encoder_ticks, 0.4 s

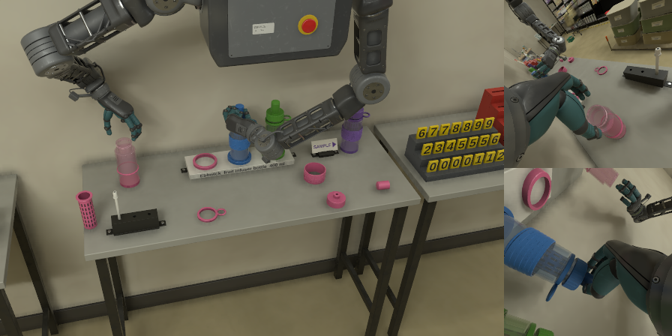R joints 2 17 -82 73 -105 -66 41, 321 8 216, 96 -28 0, 28 96 7, 22, tips 8 28 124, 20 64 125, 2 66 125, -10 43 55. L joints 8 65 -45 85 -78 70 59, 299 398 203, 0 0 -100, 48 88 0, 74, tips 15 -2 125, 24 -91 125, 6 -91 126, -10 -40 66. Torso joints 738. Base. Camera -1210 346 1213, 76 -19 -62, -23 -97 1
2068,2239,1113,2882,851,1300,2517,22,8,28,124,20,64,125,2,66,125,-10,43,55,2140,2784,1538,3015,1156,2848,2717,74,15,-2,125,24,-91,125,6,-91,126,-10,-40,66,738,0,0,2048

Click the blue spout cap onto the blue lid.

2061,2251,1123,2917,868,1323,2459,7,19,75,97,20,42,116,6,43,115,-10,43,55,2140,2784,1538,3016,1156,2848,2718,74,15,-3,124,24,-91,125,6,-91,126,-10,-40,66,738,0,0,2048
